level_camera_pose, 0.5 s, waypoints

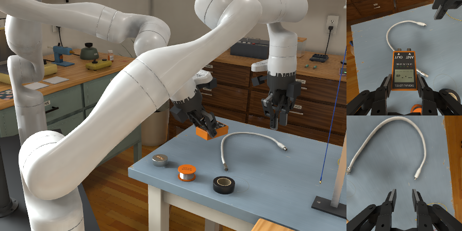R 308 398 963, 7 100 1, 79 -7 61, 34. L 93 409 924, 44 83 33, 59 0 -80, 49. Camera 514, 1 38 93, 100 -1 0
R577600491507600501579493561034 L523602481544583533559500420049

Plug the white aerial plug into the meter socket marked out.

R585611500510600499594491533034 L518595480555583501501500400040
